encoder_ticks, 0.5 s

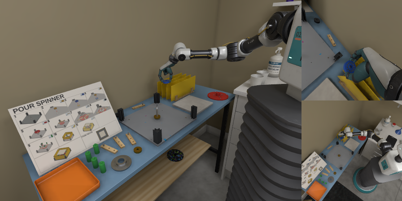R joints 2 63 90 46 -63 31, 432 -600 176, -7 3 -100, 88 -47 -8, 40, tips 16 20 124, 23 75 126, 6 75 125, -10 43 56, -22 42 50. Torso joints 442. Base. Camera 502 528 573, 4 -90 -44, -100 -1 -5
2070,2770,3069,2577,1327,2402,40,16,20,124,23,75,126,6,75,125,-10,43,56,-22,42,50,442,0,0,2048

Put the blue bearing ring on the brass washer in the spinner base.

2140,2551,3117,2332,1217,2425,26,16,37,121,22,66,124,6,66,123,-10,43,56,-21,42,50,442,0,0,2048
